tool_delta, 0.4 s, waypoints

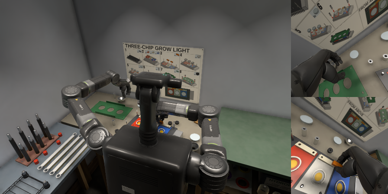R 30 832 996, -4 100 1, 54 1 84, 8, tips 14 35 124, 19 58 125, 5 58 124, -10 43 56, -22 42 50. L -191 744 1198, 0 100 0, -41 0 -91, 29, tips 15 -25 124, 24 -68 125, 6 -68 125, -10 -40 66, -21 -39 60. Base. Camera 896, -4 54 84, 100 7 0

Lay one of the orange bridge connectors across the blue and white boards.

R500500497500500500492t507541477i500479490m501481490r500500500l500500500 L500500500500500500501t500500500i500500500m500500500l499500500 B500500500
